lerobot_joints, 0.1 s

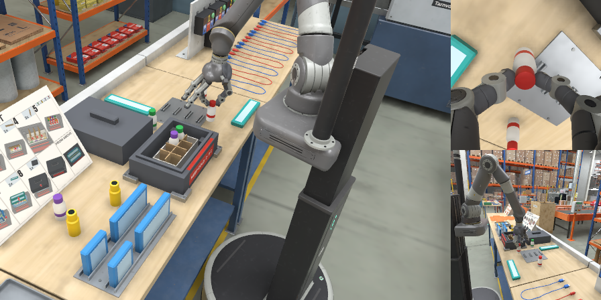R joints 45 30 41 134 -48 31 -30, 446 -41 126, 3 3 -100, 64 77 5, 20, tips 0 -24 176, 30 107 170, 0 19 177, -30 107 171. Torso joints 904. Base. Camera -308 1117 965, 39 -69 -61, -81 -57 12
{"j1.pos": 44.9, "j2.pos": 30.0, "j3.pos": 41.0, "j4.pos": 133.6, "j5.pos": -48.1, "j6.pos": 31.1, "j7.pos": -29.9, "grip.pos": 13, "thumb_x.pos": 0.0, "thumb_y.pos": -24.1, "thumb_z.pos": 175.6, "index_x.pos": 30.3, "index_y.pos": 107.2, "index_z.pos": 170.3, "middle_x.pos": 0.0, "middle_y.pos": 19.4, "middle_z.pos": 177.2, "ring_x.pos": -30.3, "ring_y.pos": 106.7, "ring_z.pos": 170.6, "t1.pos": 904.2, "forward.pos": 0.0, "left.pos": 0.0, "turn_left.pos": 0.0}

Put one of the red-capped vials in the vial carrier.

{"j1.pos": 49.6, "j2.pos": 23.2, "j3.pos": 50.1, "j4.pos": 134.3, "j5.pos": -40.6, "j6.pos": 37.9, "j7.pos": -36.4, "grip.pos": 4, "thumb_x.pos": 0.0, "thumb_y.pos": -15.6, "thumb_z.pos": 173.1, "index_x.pos": 30.3, "index_y.pos": 101.2, "index_z.pos": 174.3, "middle_x.pos": 0.0, "middle_y.pos": 6.6, "middle_z.pos": 172.5, "ring_x.pos": -30.3, "ring_y.pos": 99.7, "ring_z.pos": 174.5, "t1.pos": 904.2, "forward.pos": 0.0, "left.pos": 0.0, "turn_left.pos": 0.0}
